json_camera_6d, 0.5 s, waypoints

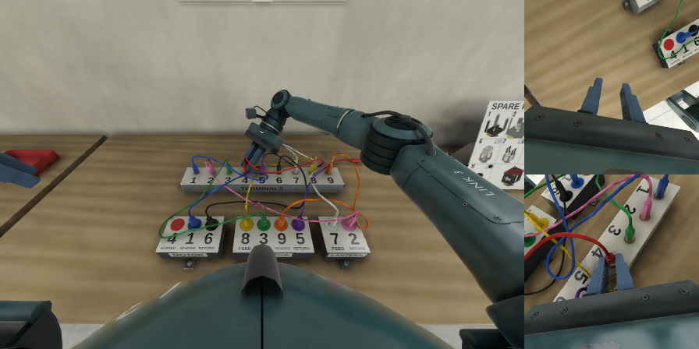R -44 -29 540, -52 84 16, -69 -52 49, 14. L -420 1 310, 22 48 85, 74 48 -47, 30. Base. Head 0 46. Camera 432, 0 -70 -72
{"right": {"position": [-0.044, -0.029, 0.540], "rotation": [-0.500, -0.143, -0.854, -0.694, -0.524, 0.494], "gripper": 0.014}, "left": {"position": [-0.420, 0.001, 0.310], "rotation": [0.633, -0.731, 0.253, 0.742, 0.482, -0.466], "gripper": 0.030}, "base": [0.000, 0.000, 0.000], "head": [0.000, 0.798]}

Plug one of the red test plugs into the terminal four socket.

{"right": {"position": [-0.044, -0.017, 0.552], "rotation": [-0.506, -0.139, -0.851, -0.694, -0.520, 0.498], "gripper": 0.000}, "left": {"position": [-0.420, 0.001, 0.310], "rotation": [0.633, -0.731, 0.255, 0.743, 0.481, -0.466], "gripper": 0.030}, "base": [0.000, 0.000, 0.000], "head": [0.002, 0.797]}
